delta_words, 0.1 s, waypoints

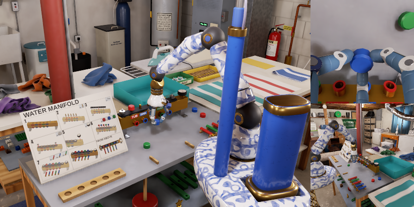R 17 759 1457, 0 100 0, -99 0 -15, 27, tips 0 -22 146, 18 10 146, -18 11 146. Base. Camera 856, 1 41 91, 100 -2 0

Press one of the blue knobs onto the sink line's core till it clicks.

R left 62 up 71 away 69 tipaway 0 close 14t500520491i475486484m525485484 B500500500
